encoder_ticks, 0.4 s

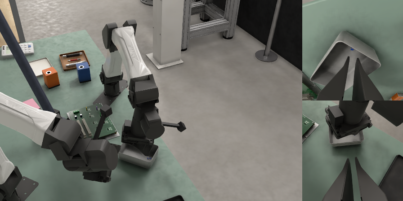R joints 12 -8 119 50 50 101, 323 -99 173, 11 69 -72, 98 5 20, 10. L joints 43 29 85 69 79 -111, 354 33 40, -18 -10 -98, 44 -90 1, 12. Camera 720 -691 916, -34 70 -63, 90 44 0
2182,1955,3398,2621,2612,3198,10,2540,2380,3016,2837,2945,785,12

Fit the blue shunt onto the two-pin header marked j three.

2182,1955,3398,2621,2612,3198,10,2540,2385,3054,2796,2944,784,12
